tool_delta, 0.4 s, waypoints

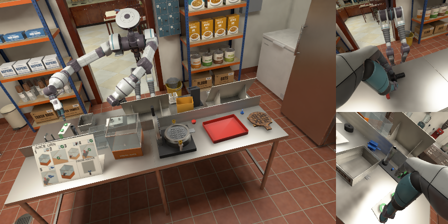R -1092 1051 1457, 1 100 0, 44 -1 -90, 85, tips 21 -14 152, 21 129 153, 8 54 93. L -534 1170 1640, 37 92 7, 17 0 -98, 11, tips 22 -35 153, 24 -78 154, 9 -56 79. Base. Camera 1191, -7 61 79, 99 11 0

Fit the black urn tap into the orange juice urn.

R469474488501499493501t500500500i500500500m500500500 L500500500500500500489t501490498i502510497m500501501
